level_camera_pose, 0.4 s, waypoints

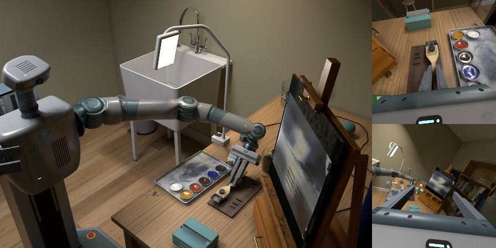R -418 550 697, 91 7 42, 42 -33 -85, 128. L 197 1108 1218, -45 71 -54, -77 0 64, 13. Base. Camera 1147, 0 54 84, 100 1 0
R395637424591507542542467415128 L549777554455571446423500564013 B500500500

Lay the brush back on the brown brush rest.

R395637424591507542541467415128 L549779554455571446423500564036
